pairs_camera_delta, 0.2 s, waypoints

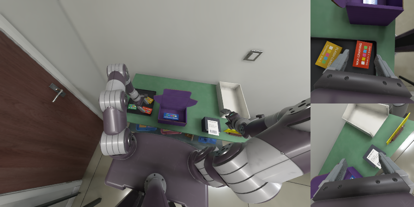R 444 86 625, 26 -9 96, 57 82 -8, 94. L -89 32 925, 45 58 68, -30 81 -50, 77. Base. Camera 1707, 0 -52 -85

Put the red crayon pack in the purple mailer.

R: position x=+0 y=+0 z=+0 rotation rx=+0.1 ry=+0.0 rz=+0.0 | L: position x=+1 y=+2 z=+3 grip=-3 | base forward=+0 left=+0 turn_left=+0.0
